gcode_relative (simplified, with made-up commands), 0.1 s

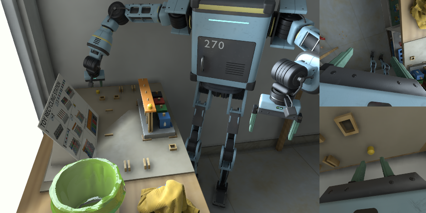R 133 -727 67, -42 -26 -87, 51 -86 0, 42. L 535 227 269, 0 0 -100, 0 -100 0, 110. Base. Camera 1264 110 771, -79 -30 -54, -35 94 1

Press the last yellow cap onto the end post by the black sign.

T1 G91 G1 X0.0 Y0.0 Z-3.1
